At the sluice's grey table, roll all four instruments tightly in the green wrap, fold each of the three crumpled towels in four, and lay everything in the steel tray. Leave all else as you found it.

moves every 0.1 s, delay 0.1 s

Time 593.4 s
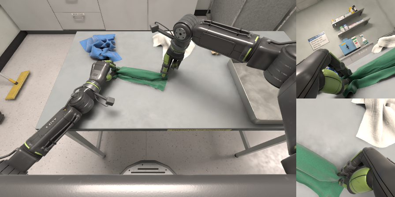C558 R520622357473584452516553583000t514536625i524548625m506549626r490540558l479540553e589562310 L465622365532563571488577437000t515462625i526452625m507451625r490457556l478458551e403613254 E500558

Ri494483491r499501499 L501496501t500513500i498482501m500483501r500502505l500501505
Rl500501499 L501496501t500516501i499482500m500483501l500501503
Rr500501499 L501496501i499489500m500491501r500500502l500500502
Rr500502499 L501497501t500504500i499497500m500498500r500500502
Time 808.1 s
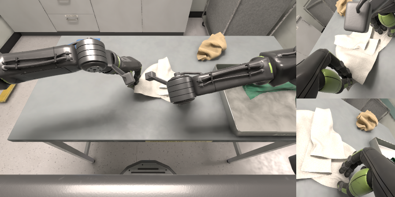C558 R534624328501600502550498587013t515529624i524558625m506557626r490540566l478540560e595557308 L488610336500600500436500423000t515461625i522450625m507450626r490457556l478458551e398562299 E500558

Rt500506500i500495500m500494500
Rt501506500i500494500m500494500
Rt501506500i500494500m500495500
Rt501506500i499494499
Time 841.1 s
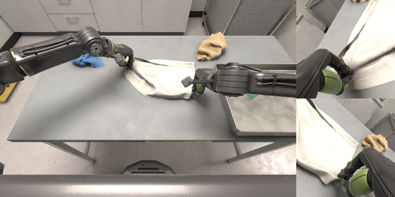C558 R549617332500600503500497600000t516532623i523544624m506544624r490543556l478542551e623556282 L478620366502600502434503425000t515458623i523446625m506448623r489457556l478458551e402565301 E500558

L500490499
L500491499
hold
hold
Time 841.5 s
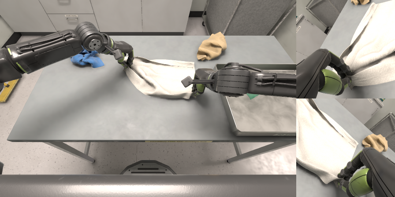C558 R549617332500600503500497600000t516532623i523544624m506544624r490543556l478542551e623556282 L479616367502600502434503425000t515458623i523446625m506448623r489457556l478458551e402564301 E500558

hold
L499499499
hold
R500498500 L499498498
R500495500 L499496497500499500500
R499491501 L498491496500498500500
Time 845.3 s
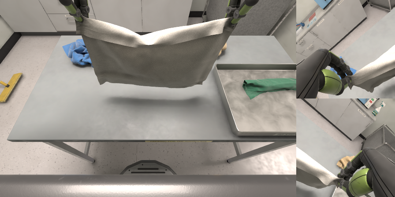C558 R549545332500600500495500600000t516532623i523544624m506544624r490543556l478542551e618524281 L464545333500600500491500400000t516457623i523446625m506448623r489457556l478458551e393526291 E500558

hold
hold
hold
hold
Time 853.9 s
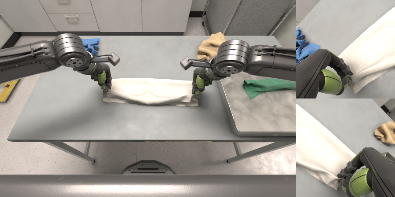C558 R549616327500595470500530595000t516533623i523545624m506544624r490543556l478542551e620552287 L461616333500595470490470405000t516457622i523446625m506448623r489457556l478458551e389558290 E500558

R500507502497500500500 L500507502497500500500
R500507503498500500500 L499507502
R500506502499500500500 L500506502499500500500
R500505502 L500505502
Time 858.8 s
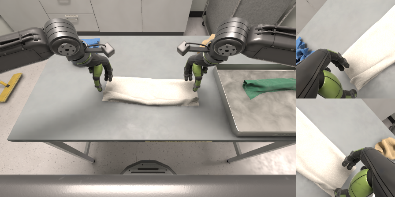C558 R542606333502596471485529595052t515513624i524580625m506580625r490540566l479539559e615548292 L461608334498596471476472407052t515487625i524420626m506420625r490460566l478461559e388555290 E500558

R477496513506485503500 L501500495506513497500
R477495513507485503500 L501500495506513498500
R477495513507485503500 L501499495506514498500
R477495513506484503500 L501499495506514497500
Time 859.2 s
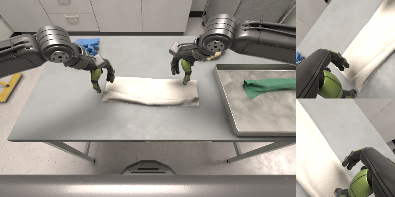C558 R532605340504598481462519591052t515513624i524580625m506580625r490540566l479539559e611549297 L462608333496598481457481412052t515487625i524420626m506420625r490460566l478461559e385556285 E500558

R477496513506484503500e488500510 L501500495506513497500
R477496512506485503500 L500500495506513498500
R477496512506485503500 L500500495506514498500
R476497512506485503500 L501500495506514497500
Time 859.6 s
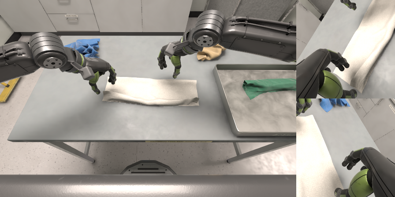C558 R521604346503599490441510580052t515513624i524580625m506580625r490540566l479539559e605549301 L462608332497600491439491422052t515487625i524420626m506420625r490460566l478461559e381557280 E500558

R476497511506485503500 L502500496505513497500
R474499508504484502500 L502501497504513498500
R471503505502484502500 L502502498504514499500
R469506502501484502500 L503503499503515499500
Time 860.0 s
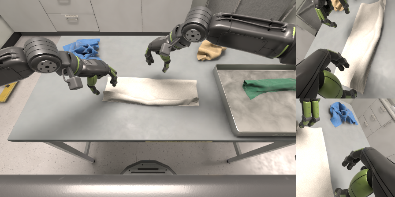C558 R510603351501600498423502564052t515513624i524580625m506580625r490540566l479539559e598552306 L462609331499600499423499436052t515487625i524420626m506420625r490460566l478461559e379557277 E500558

R468507500500484502500 L504504499503515499500
R466508499499484502500e471509512 L504504499502514500500
R466509499499483502500e468507512 L504504499502514500500
R466510498499483501500e466511510 L504504499502515500500e503500506
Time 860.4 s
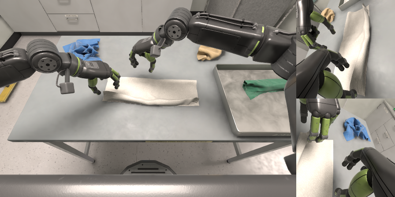C558 R497606352499600498411500546052t515513624i524580625m506580625r490540566l479539559e587556311 L464611330501600503412502452052t515487625i524420626m506420625r490460566l478461559e380558277 E500558

R466510498499484501500e463514509 L504504499502515500500
R466508498499484502500 L504503500502515500500
R468508498500484502500 L504504500502514500500
R471508498500485501500 L504503499502513500500
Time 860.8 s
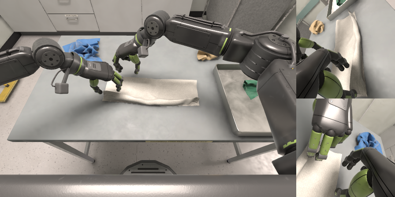C558 R480611351498600494402499519052t515513624i524580625m506580625r490540566l479539559e571560315 L465613331502600505403503475052t515487625i524420626m506420625r490460566l478461559e381559279 E500558

R475507498500488501500 L504503499501511500500
R483504498500492501500 L503502499501507500500
R490502498500494501500 L502500499501505501500
R496500499 L501499499
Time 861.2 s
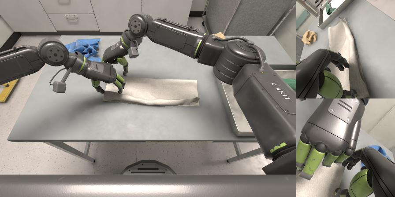C558 R469614351497600493400497501052t515513624i524580625m506580625r490540566l479539559e558564315 L467615331503600507400504491052t515487625i524420626m506420625r490460566l478461559e383561282 E500558

hold
L501499499
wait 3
R502499499
R503498499 L502499499
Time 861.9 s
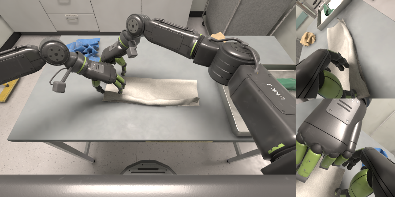C558 R468615351497600493400497498052t515513624i524580625m506580625r490540566l479539559e556565315 L467615331502600507400503493052t515487625i524420626m506420625r490460566l478461559e384561282 E500558

hold
hold
hold
R500501499 L501501499
R500504499 L502503499
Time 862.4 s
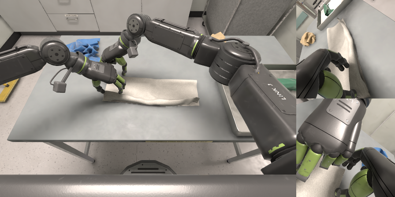C558 R468614351497600493400497498052t515513624i524580625m506580625r490540566l479539559e556565315 L467615331502600507400503493052t515487625i524420626m506420625r490460566l478461559e384561282 E500558

R501507499 L502506499
R501509498 L502509498
R500510498 L502509498
R500509498 L502508498
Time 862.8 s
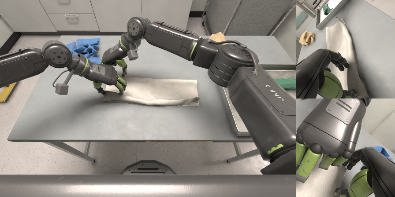C558 R468618351497600493400497498052t515513624i524580625m506580625r490540566l479539559e556567315 L467618331502600507400503493052t515487625i524420626m506420625r490460566l478461559e384562282 E500558

R501507499 L501506499
R502505499 L501505499
R501503499 L501503499
R501502499 L501502499
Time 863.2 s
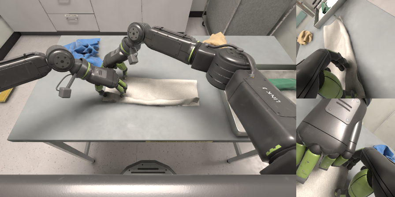C558 R468621351497600493400497498052t515513624i524580625m506580625r490540566l479539559e555569314 L467621330502600507400503493052t515487625i524420626m506420625r490460566l478461559e384563282 E500558

R501502499 L501502499
R501503499 L501503499
R501503499 L501503500
R501502499 L500503500
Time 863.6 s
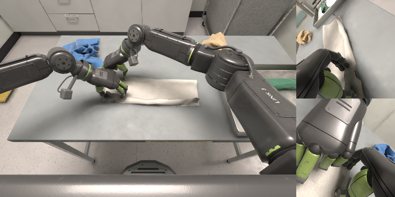C558 R468623351497600493400497498052t515513624i524580625m506580625r490540566l479539559e555570314 L467623330502600507400503493052t515487625i524420626m506420625r490460566l478461559e384564283 E500558

Re498497501 Li500500499
hold
Rt501500500
hold
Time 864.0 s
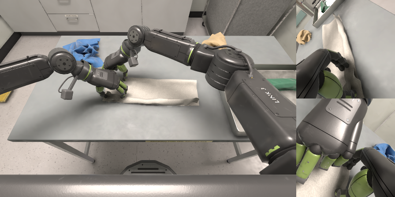C558 R468624351497600493400497498052t514513624i524580625m506580625r490540566l479539559e555569315 L467623331502600507400503493052t515487624i524420625m506420625r490460566l478461559e385564283 E500558

Rt501505500i500495500m500495500 Lt500495500i500505501m500505500
R501500499500500500500
Rt500505500i500495500m500495500 Lm500505500
Rt500504500i500495500m500495500 Lt500496500i500506500m500505500
Rt500504500i500495500m500495500 Lt500496500i500506500m500505500
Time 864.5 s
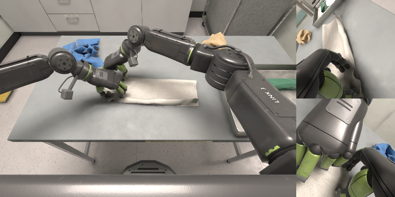C558 R468624351497600493400497498044t515516624i524575625m506575625r490540566l479539559e554569315 L467623331502600507400502493045t515484624i524424626m506424625r490460566l478461559e385564283 E500558

Rt500504500i500495500m500495500 Lt500496500i500506500m500505500
Rt500504500i500495500m500495500 Lt500495500i500506500m500505500
Rt500504500i500495500m500495500 Lt500495500i500507500m500505500
Rt500504500i500495500m500495500 Lt501495500i500507500m500505500
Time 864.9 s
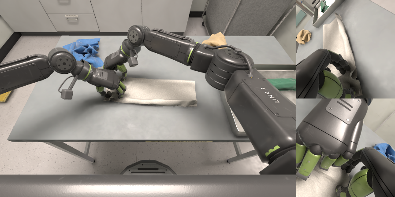C558 R468624351497600493400497498034t515520624i524569625m506569625r490540566l479539559e554569315 L467623331502600507400502493036t514481625i524430626m506430625r490460566l478461559e385564283 E500558

Rt500504500i500495500m500495500 Lt501495500i500507500m500505500
Rt500504500i500495500m500495500 Lt501494500i500507499m500505500
Rt500504500i500495500m500495500 Li500508499m500505500
Rt500504500i500495500m500495500 Lt500494500i500507500m500505500
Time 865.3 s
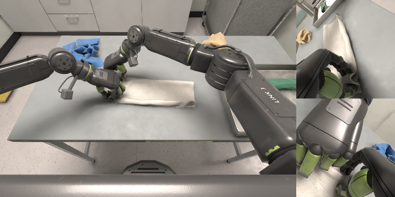C558 R468624351497600493400497498024t515524624i524563625m506563625r490540566l479539559e554569314 L467623331502600507400503493024t515477625i524438626m506437626r490460566l478461559e385564283 E500558

Rt500505500i500495500m500495500 Lt500494500i500505500m500505500
Rt500505500i500495500m500495500 Lt500494500i499506500m500506500
Rt500505500i500494500m500495500 Lt501493500i499507500m500506500
Rt499505500i500494500m500495500 Lt501493499i500507499m500506499
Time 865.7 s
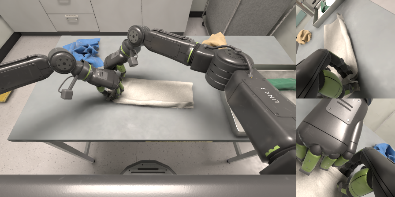C558 R468624351497600493400497498015t515528624i524558626m506558625r490540566l479539559e554569315 L467623331502600507400503493015t514472625i524444626m506441626r490460566l478461559e385564283 E500558

Rt499505500i500494500m500495500 Lt501492499i500507498m500507499
Rt499506500i500493499m500495500 Lt501492499m500506499
Rt500507500m500494500 Lt501498500m500506500
Rt500508499m500494499 Lt501492498i498503499m499503498
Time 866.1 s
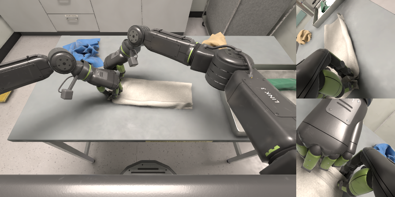C558 R468623351497600493400497498005t515531625i524551626m506552626r490540566l479539559e555569315 L467623331502600507400503493003t514468625i525450625m507448626r490460566l478461559e385564283 E500558

Rt500511497i498495498m500496498 Lt503481494i497508497m499509495r500500498l501500498
Rt501522493i496489496m499491495r500500497l500500498 Lt504470489i495513495m498513492r500500497
Rt503532487i494485493m498486492 Lt504469487i495515494m498514492l501500497
Rt503533486i494484493m498485492r500500497l501500497 Lt504469487r500500497
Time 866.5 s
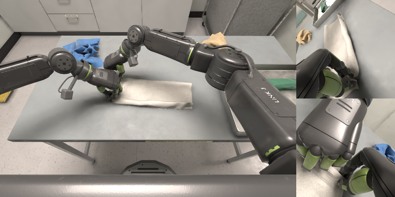C558 R468623351497600493400497498002t515533625i525550626m507550626r490540566l479539559e554569315 L467623331502600507400503493001t514466625i524450625m507450625r490460564l479461558e385564283 E500558

Rr500500497 Li496516493r500500497l501500497
Rr500500497l501501498 Lm496514492
Rt503533486r500500497l500500498 Lt504468486r500499497l500499498
Rr500500497l500500498 Lm496515492l500500498
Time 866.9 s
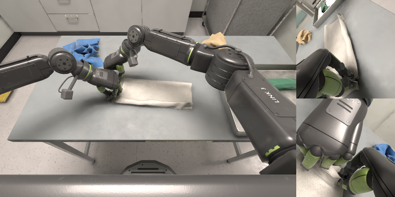C558 R467623351497600493400497498000t515534625i525547625m505549625r490540562l479540556e554569315 L467623331502600507400503493000t514466625i525453625m508450625r490460561l479461555e385564283 E500558

Rm499486492l500500498 Lr500499497l500500498
Rr500501497l500501498 Lr500499497l500499498
Rl500501498
Rr500501498l500501498
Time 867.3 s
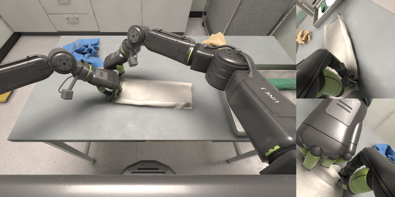C558 R467623351497600493400497498000t515534625i525548625m507549625r490540559l479540553e554569315 L467623331502600507400503493000t514466625i525453625m507451625r490459558l479460552e385564283 E500558

Rr500501498 Lr500499499l500499499
Rl500501499
Rr499501499 Lr500499499
Rr499502499
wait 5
R502497500 L500497498
R502493500 L500492498
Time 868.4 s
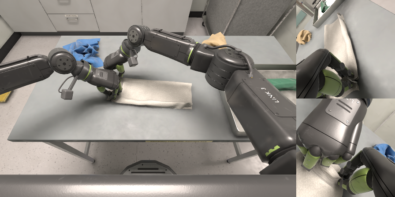C558 R467623351497600493400497498000t515534625i525548625m507549625r490543556l478542551e554569315 L467623331502600507400503493000t514466625i525453625m507451625r490457556l478459551e385564283 E500558

R501490500 L501489499
R501488499 L501489499t505467486
R501488499 L501489498
R501488499 L501489498
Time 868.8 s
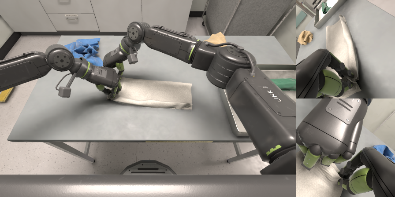C558 R468620351497600493400497498000t516534625i525548625m507549626r490543556l478542551e555567315 L467620331502600507400503493000t514466625i525453625m507451626r490457556l478459551e384563282 E500558

R501488499 L501489498
R501489499 L501489499
R501493499
L501497499
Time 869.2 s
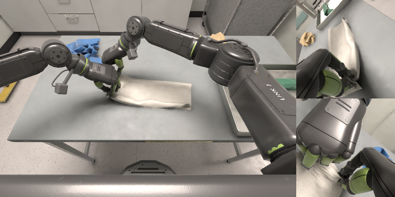C558 R468616351497600493400497499000t516534625i525548625m507549626r490543556l478542551e556565315 L467615330502600507400503493000t514466625i525453625m507451626r490457556l478459551e384562282 E500558

hold
hold
R502495499 L502496499
R503491499 L503491499e501493503
R505484499 L505484499
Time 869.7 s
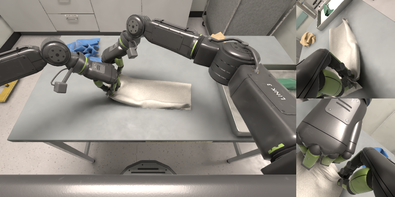C558 R468615351497600493400497498000t516534625i525548625m507549626r490543556l478542551e556565315 L468614330502600507400503493000t514466625i525453625m507451626r490457556l478459551e384561282 E500558

R508477499 L507478499
R509471499 L509473498
R510468499e508483502 L510469498
R510467499e507481502 L510467499
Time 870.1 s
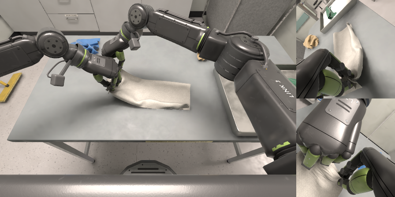C558 R470606351497600493400497499000t516534625i525548625m507549626r490543556l478542551e559560316 L470606330502600507400503493000t514466625i525453625m507451626r490457556l478459551e385557284 E500558

R511467499e508481501 L511467499
R512467498 L512468498
R513467498 L513468497
R514468497 L514468497
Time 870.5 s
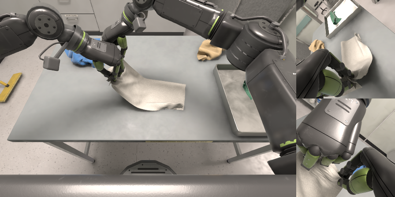C558 R475592351497600493400497499000t516534625i525548625m507549626r490543556l478542551e563552317 L474592330502600507400503493000t514466625i525453625m507451626r490457556l478459551e387552288 E500558

R515468497 L514469497
R515468497 L515469497
R515469497 L515469497
R515468496e508483498 L515468496e512482510
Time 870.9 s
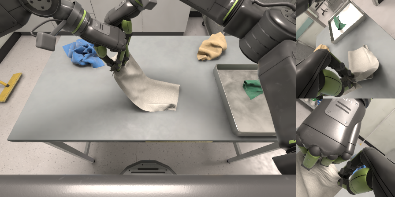C558 R481578350497600493400497499000t516534625i525548625m507549626r490543556l478542551e568546316 L480579330502600507400503493000t514466625i525453625m507451626r490457556l478459551e391547293 E500558

R515468496e508482497 L515468496e513481510
R515468496e507484497 L515469496e513483509
R515469496e506486497 L515469497
R515469497e506486496 L515469497
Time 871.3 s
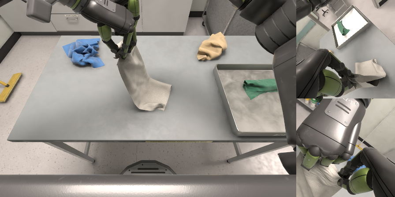C558 R487565349497600494400497499000t516534625i525548625m507549626r490543556l478542551e572539315 L486565329502600507400503493000t514466625i525453625m507451626r490457556l478459551e396539297 E500558

R514468496e504484496 L514468496
R513468495 L513468495
R513467495 L513468495
R512468494 L513468494
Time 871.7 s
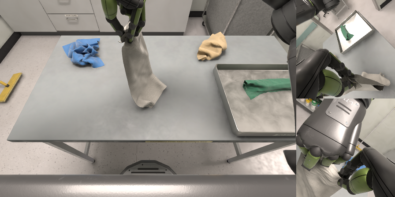C558 R493551348498600493400497499000t516534625i525548625m507549626r490543556l478542551e574532313 L492551327502600507400503493000t514466625i525453625m507451626r490457556l478459551e402531300 E500558

R512467494 L512468494
R512468494 L512468494
R512468494 L512468494e515480501
R512468494 L511468494e515480500
